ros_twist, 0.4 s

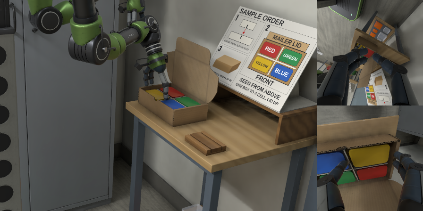R 486 -50 80, 18 12 -98, 0 99 12, 108, tips 0 -63 145, 12 62 147, -12 62 147. L 520 165 237, -3 -42 -91, 92 35 -19, 10, tips 0 14 145, 12 -13 146, -12 -13 146. Base. Camera -434 -1483 706, 50 78 -38, 85 -52 7

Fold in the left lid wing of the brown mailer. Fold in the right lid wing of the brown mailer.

right_twist: {linear: {x: 0.088, y: 0.002, z: 0.107}, angular: {x: -0.23, y: -0.12, z: 0.00}}
right_gripper: {position: 0.108}
right_thumb: {thumb_x: 0.000, thumb_y: 0.000, thumb_z: 0.000}
right_index: {index_x: 0.000, index_y: 0.000, index_z: 0.000}
right_middle: {middle_x: 0.000, middle_y: 0.000, middle_z: 0.000}
left_twist: {linear: {x: 0.000, y: 0.000, z: 0.000}, angular: {x: 0.00, y: 0.00, z: 0.00}}
left_gripper: {position: 0.010}
left_thumb: {thumb_x: 0.000, thumb_y: 0.000, thumb_z: 0.000}
left_index: {index_x: 0.000, index_y: 0.000, index_z: 0.000}
left_middle: {middle_x: 0.000, middle_y: 0.000, middle_z: 0.000}
cmd_vel: {linear: {x: 0.000, y: 0.000}, angular: {z: 0.000}}
